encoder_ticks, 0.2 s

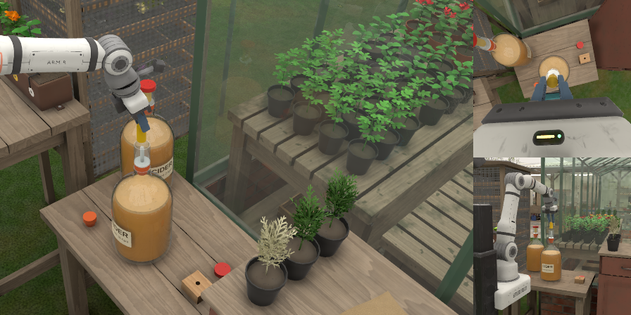R joints 2 9 95 0 58 0, 594 -16 469, 31 0 -95, -3 -100 -1, 23. Torso joints 374. Camera 85 -1003 1369, 48 57 -67, 82 -56 11
2069,2148,3130,2052,2712,2047,23,374

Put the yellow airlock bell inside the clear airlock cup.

2070,2153,3144,2053,2694,2047,20,374
